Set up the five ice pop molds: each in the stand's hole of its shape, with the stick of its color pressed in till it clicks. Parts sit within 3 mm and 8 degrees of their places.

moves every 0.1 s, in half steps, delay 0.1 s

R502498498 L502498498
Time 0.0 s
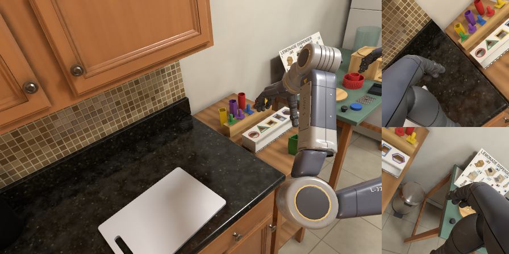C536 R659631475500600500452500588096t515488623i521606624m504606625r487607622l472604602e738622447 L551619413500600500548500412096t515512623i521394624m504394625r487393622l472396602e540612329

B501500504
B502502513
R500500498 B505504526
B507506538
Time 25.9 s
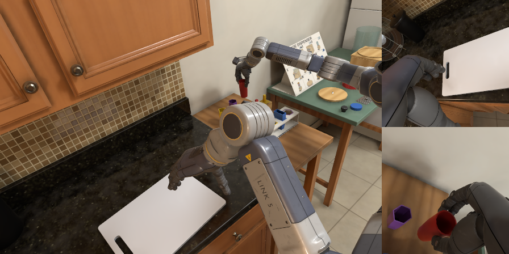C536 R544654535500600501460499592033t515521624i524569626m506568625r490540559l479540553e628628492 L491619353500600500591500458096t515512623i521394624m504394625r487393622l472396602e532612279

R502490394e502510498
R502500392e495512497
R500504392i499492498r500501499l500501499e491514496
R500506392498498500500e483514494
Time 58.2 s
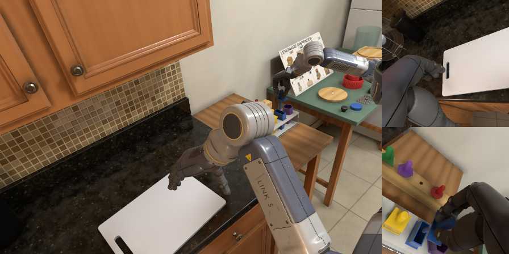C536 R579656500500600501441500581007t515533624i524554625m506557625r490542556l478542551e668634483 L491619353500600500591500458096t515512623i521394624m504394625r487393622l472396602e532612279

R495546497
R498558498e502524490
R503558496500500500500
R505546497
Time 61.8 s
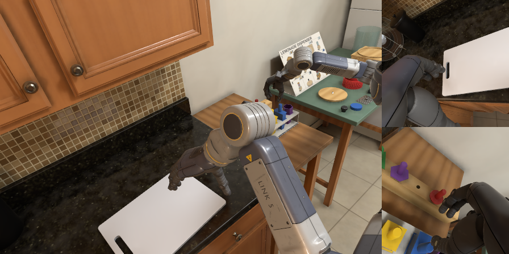C536 R570663511500600499442501582038t515520624i524572625m506573625r490540564l478539558e661635486 L491619352500600500591500458096t515512623i521394624m504394625r487393622l472396602e531612279

R442530584502498500500r500500502e445500517
R453526570e450500514
R465520550502498502500e459500510
R482510527
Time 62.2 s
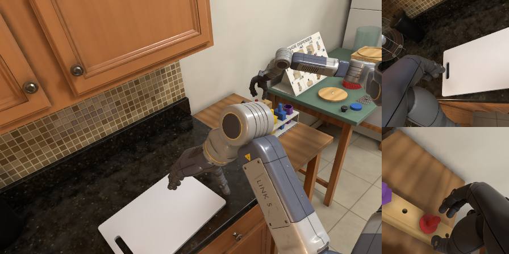C536 R559668526501600499441501581038t515520624i524573625m506573625r490540566l479539559e652634489 L491619353500600500591500458096t515512623i521394624m504394625r488393622l472396602e532612279

hold
hold
hold
hold
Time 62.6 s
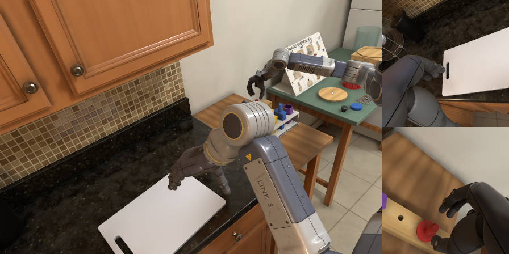C536 R558669528500600500441500581038t515520624i524573625m506573625r490540566l479539559e649634489 L491619353500600500591500458096t515512623i521394624m504394625r487393622l472396602e532612279

R500500498
hold
R501500496
R501498496
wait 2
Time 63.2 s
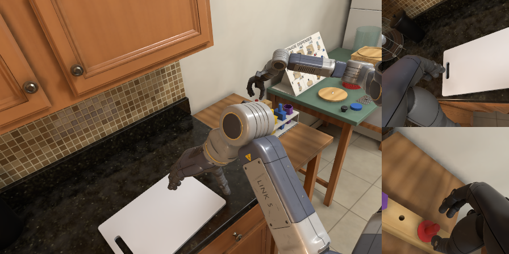C536 R558669527500600500441500581038t515520624i524573625m506573625r490540566l479539559e649634489 L491619353500600500591500458096t515512623i521394624m504394625r487393622l472396602e532612279

R502516500t500505500i500496500m500495500
R502536500
R502544498500500498500t500505500i500496500
R502542498t500504500i500496500m500495500
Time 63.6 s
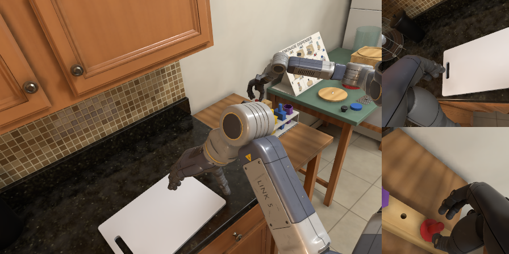C536 R558674528500600500441500581030t515524624i524569625m506569625r490540566l479539559e649637489 L491619353500600500591500458096t515512623i521394624m504394625r487393622l472396602e532612279

R502534498t500504500i500496500m500495500
R502524498t500504500i500496500
R502512498t500504500i500496500m500495500
Rt500504500i500496500m500495500
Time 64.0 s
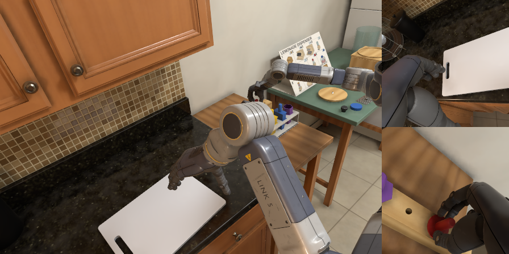C536 R558681528501600500441500580021t515529624i524565625m506564625r490540566l479539559e649641487 L491619353500600500591500458096t515512623i521394624m504394625r487393622l472396602e532612279

Rt500504500i500496500m500495500
Rt500505500i500496500m500495500
Rt499504500i500496500m500495500
Rt499500500i500496500m501500500
